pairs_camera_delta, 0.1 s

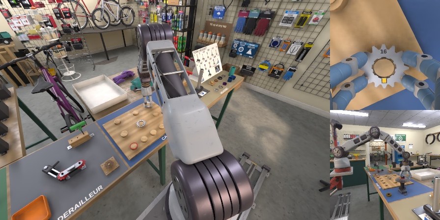R -127 -52 959, 0 75 66, -24 -64 73, 43, tips 18 -30 146, 18 29 147, -18 30 147, -18 -33 147. Base. Camera 631, 0 -75 -67

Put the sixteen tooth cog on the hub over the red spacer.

position x=+0 y=+1 z=+1 rotation rx=+0.0 ry=+0.0 rz=+0.0 grip=-15 thumb thumb_x=+0 thumb_y=+12 thumb_z=-3 index index_x=+0 index_y=-17 index_z=-5 middle middle_x=+0 middle_y=-18 middle_z=-5 ring ring_x=+0 ring_y=+21 ring_z=-5
